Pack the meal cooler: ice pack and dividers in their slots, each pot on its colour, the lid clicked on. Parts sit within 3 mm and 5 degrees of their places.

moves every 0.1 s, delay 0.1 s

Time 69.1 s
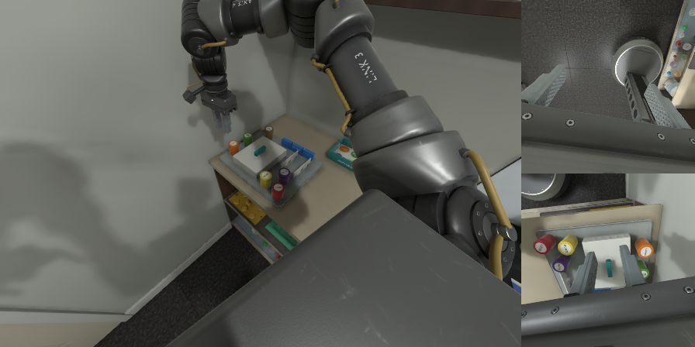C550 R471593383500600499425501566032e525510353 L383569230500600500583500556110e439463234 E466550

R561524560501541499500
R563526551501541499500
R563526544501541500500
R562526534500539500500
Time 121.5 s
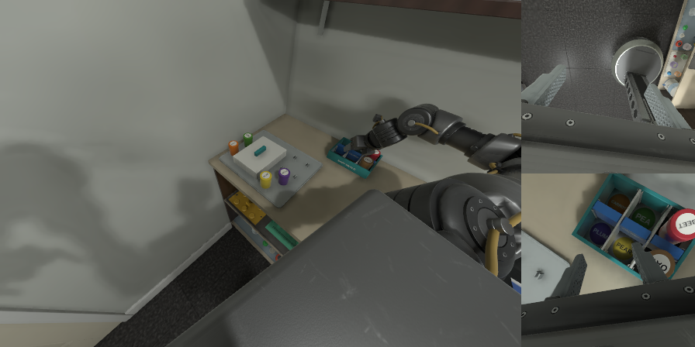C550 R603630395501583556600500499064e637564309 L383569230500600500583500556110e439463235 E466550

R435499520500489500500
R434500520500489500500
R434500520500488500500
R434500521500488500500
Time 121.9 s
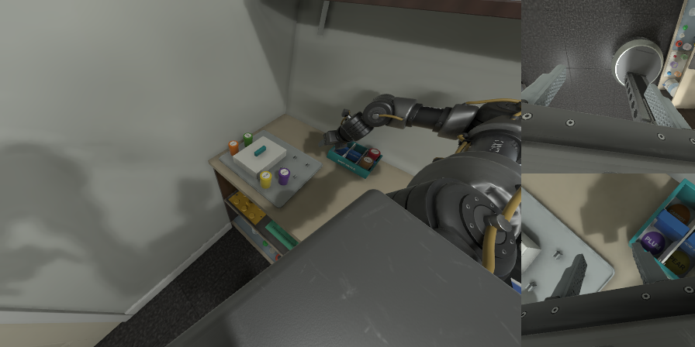C550 R573630405492583556599499515064e626554330 L383569230500600500583500556110e439463235 E466550

R433499521500487501500
R433499520500487501500
R435499520500488500500
R435499520500488500500
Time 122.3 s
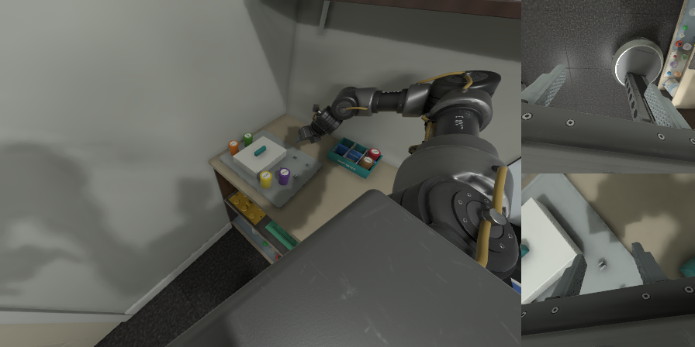C550 R550630412483583554595500530064e608547347 L383569230500600500583500556110e439463235 E466550

R434499520500489500500
R434499520500489500500
R435499520500490500500
R435499520500491501500
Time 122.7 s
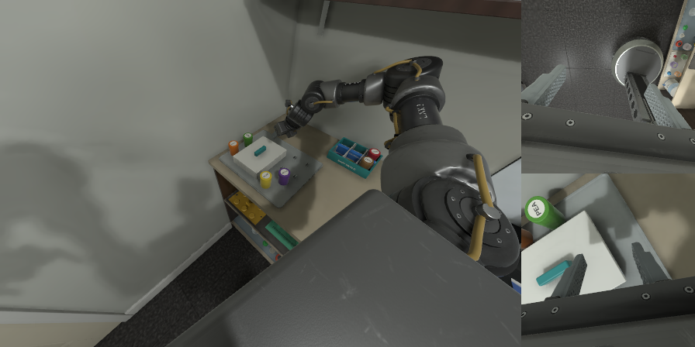C550 R520630422475583550589499547064e587545360 L383569230500600500583500556110e439463235 E466550

R437500519501492501500
R440502519501494500500
R449506516500496500500
R461508512500498500500
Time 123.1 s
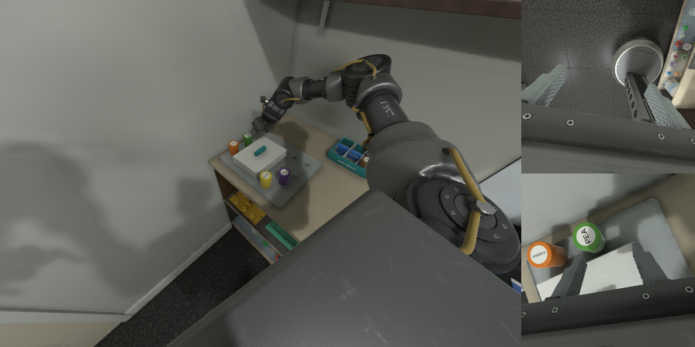C550 R495631430469583546583500556064e564547366 L383569230500600500583500556110e439463235 E466550

R478508507
R491504503
R499501501
hold
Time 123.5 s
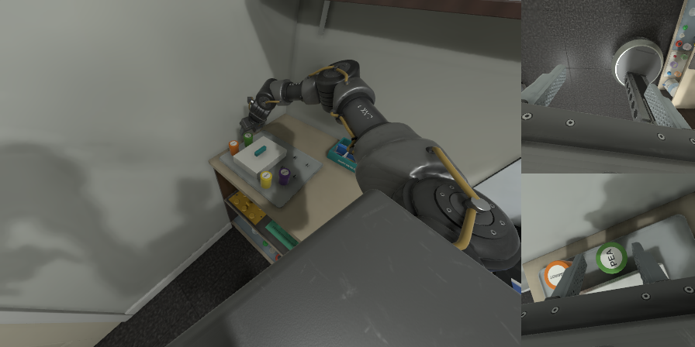C550 R484634433468583546582500558064e552550367 L383569230500600500583500556110e440463235 E466550

hold
R500512501
R501523502
R501526501
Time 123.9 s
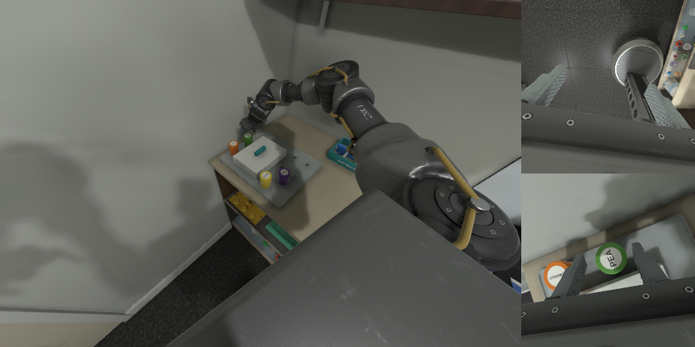C550 R483635434468583546582500558064e551551367 L383569230500600500583500556110e439463235 E466550

R500518501
R500510499
hold
R500500499
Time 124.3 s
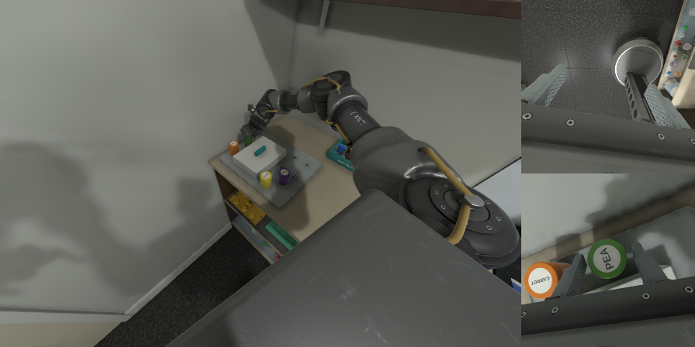C550 R484643434468583546582500558064e549557367 L383569230500600500583500556110e439463234 E466550

hold
hold
R500500500500500500481
hold
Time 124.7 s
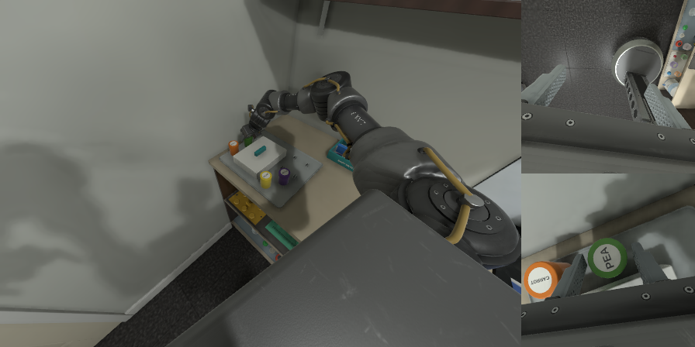C550 R484643434468583546582500558064e549557367 L383569230500600500583500556110e439463235 E466550

hold
hold
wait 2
R500493500
R500482500
